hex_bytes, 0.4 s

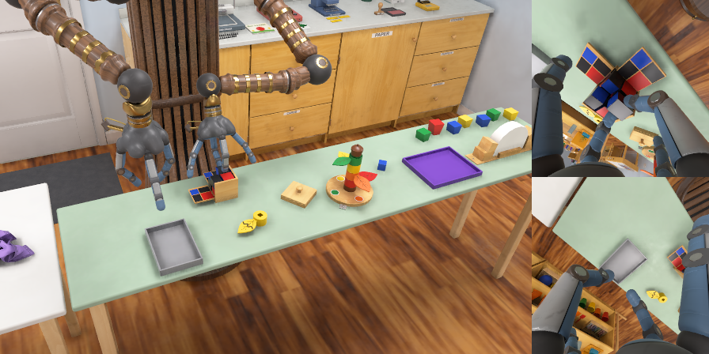R -291 813 1037, 0 100 0, 91 0 41, 38, tips 0 -29 178, 143 0 160, 0 29 179, -146 0 158. L -111 989 1344, 18 90 -39, -37 43 82, 25, tips 0 22 178, 116 0 177, 0 -22 178, -116 0 177. Base. Camera 1080, 3 61 79, 100 -4 0

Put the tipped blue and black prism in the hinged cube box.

800800800800800800CD58008008008008008008008008008008008007F480C82D800800800DC680086C83380080080080075A84C800800800800800800
